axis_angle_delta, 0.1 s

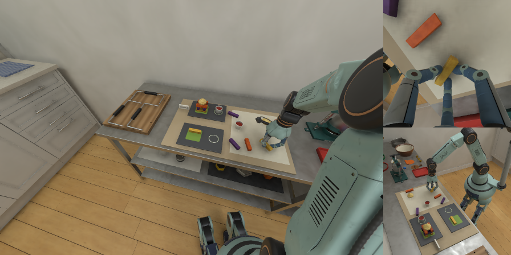R 367 -230 46, 0 1 -100, 27 -96 -1, 23, tips 0 -19 147, 17 11 146, -16 11 147. Base. Camera 60 199 581, 66 -9 -75, -14 -99 0

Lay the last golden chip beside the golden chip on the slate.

position: 1.0 3.1 2.4; rotation: 0.00 0.00 1.00 4.5; gripper: 0.8; thumb: 0.0 0.4 -0.2; index: -0.3 -0.3 -0.1; middle: 0.3 -0.3 -0.2
